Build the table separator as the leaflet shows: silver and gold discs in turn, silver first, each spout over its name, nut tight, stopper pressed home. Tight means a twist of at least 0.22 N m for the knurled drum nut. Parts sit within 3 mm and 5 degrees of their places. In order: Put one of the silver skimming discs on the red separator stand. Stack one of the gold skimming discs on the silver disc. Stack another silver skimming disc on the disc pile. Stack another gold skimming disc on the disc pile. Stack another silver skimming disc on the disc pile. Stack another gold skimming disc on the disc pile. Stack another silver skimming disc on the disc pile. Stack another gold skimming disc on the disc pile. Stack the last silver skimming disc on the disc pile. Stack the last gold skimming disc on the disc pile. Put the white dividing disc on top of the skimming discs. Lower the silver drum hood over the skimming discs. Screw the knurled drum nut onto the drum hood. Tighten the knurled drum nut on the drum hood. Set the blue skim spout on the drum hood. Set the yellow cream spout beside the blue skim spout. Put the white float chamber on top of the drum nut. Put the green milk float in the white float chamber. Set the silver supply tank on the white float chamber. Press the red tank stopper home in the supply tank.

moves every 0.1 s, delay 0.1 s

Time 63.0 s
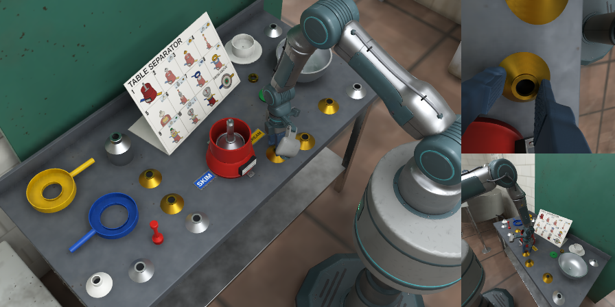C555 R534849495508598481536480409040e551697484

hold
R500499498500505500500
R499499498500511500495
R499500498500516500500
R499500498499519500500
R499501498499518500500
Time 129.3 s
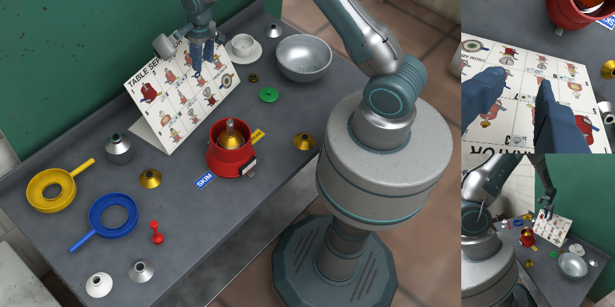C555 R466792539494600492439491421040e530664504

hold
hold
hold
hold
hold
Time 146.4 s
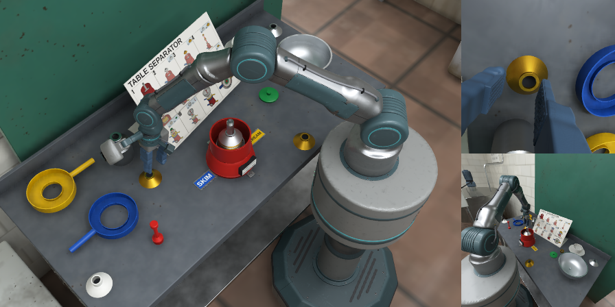C555 R425840472487598486431481430040e506714472

hold
hold
hold
R501508502
R501516502
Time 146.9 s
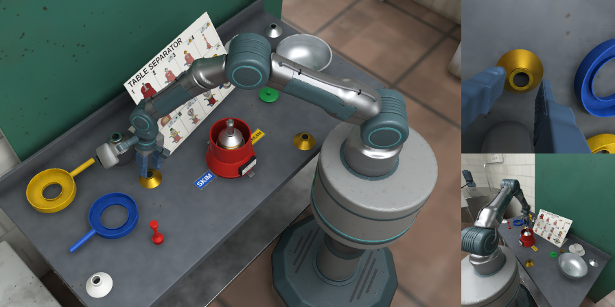C555 R422843471486598485432480430040e504718472

R502517502
R502510501500501501500
R503504502
R504500502
R503498502
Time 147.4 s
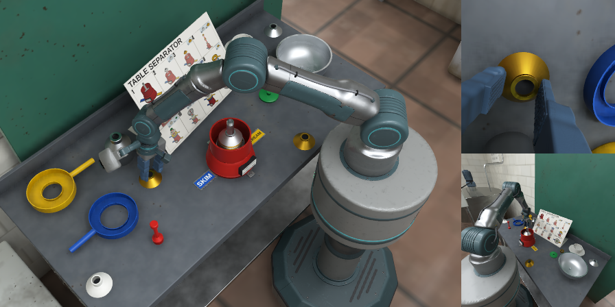C555 R423850472485598486431479431040e502722473

R502498501
hold
hold
R501499501500505500495
R500500502499510500500
R499500502499513500500
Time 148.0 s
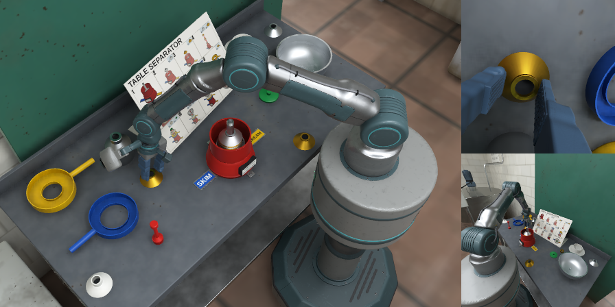C555 R423850473485598486429479432039e503722473

R499500502500512500500
R501500501500507500500
hold
hold
R501500500500500500492
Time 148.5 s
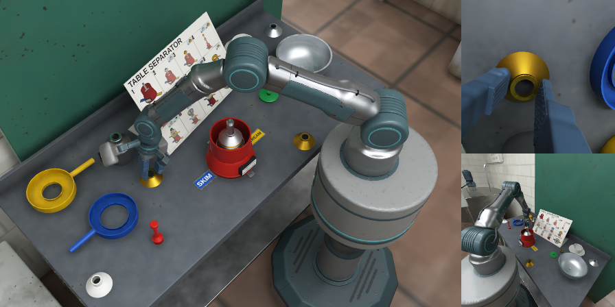C555 R423850473483598488419479445035e503721473

hold
R501500500500500500492
hold
R501500500
R501497500
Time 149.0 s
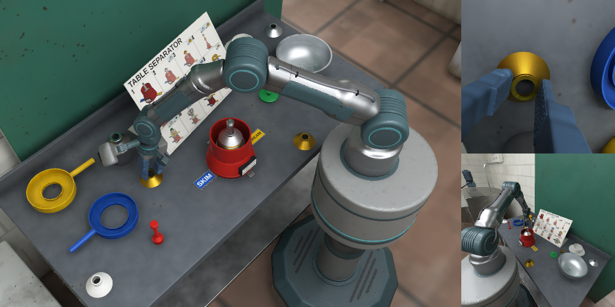C555 R423850473484598489419480445032e502722473

R502492500
R505482501
R510473503
R521466506
R531462509
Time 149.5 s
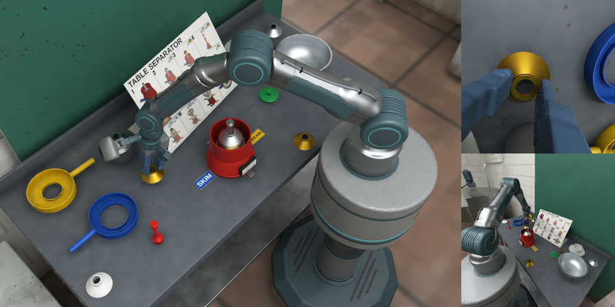C555 R425842474483598488419479445032e505716473

R535460510
R536460511
R536461511
R537461511
R537462511
